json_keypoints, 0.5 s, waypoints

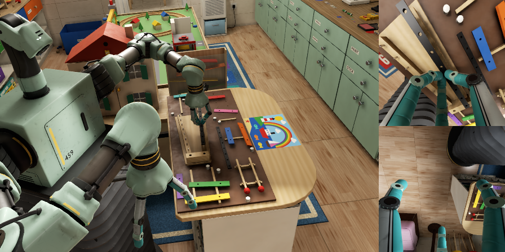R 427 -148 298, 0 0 -100, 0 100 0, 142, tips 0 -82 147, 71 41 147, -71 41 147. L 295 474 86, 2 1 -100, 92 39 2, 2, tips 0 15 146, 6 -3 146, -4 -3 146. Base. Camera 701 -541 863, -33 74 -59, 93 35 -7
{"right": {"points": [427.4, -147.7, 418.5, 427.2, -228.9, 298.6, 427.1, -66.8, 298.4], "thumb": [0.0, -81.8, 146.7], "index": [70.7, 40.8, 146.7], "middle": [-70.7, 40.8, 146.7]}, "left": {"points": [292.9, 473.5, 206.1, 305.5, 478.6, 86.4, 285.5, 470.2, 85.9], "thumb": [0.0, 14.9, 146.0], "index": [5.9, -2.8, 145.6], "middle": [-4.4, -2.7, 145.9]}, "base": [0.0, 0.0, 0.000]}

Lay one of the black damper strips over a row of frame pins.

{"right": {"points": [427.3, -147.9, 418.5, 427.2, -229.0, 298.5, 427.2, -66.9, 298.5]}, "left": {"points": [294.8, 475.2, 194.4, 310.9, 480.3, 74.7, 284.0, 468.5, 74.2], "thumb": [0.0, -2.0, 136.1], "index": [-14.9, 8.4, 129.6], "middle": [16.7, 9.4, 128.8]}, "base": [0.0, -0.1, -0.001]}
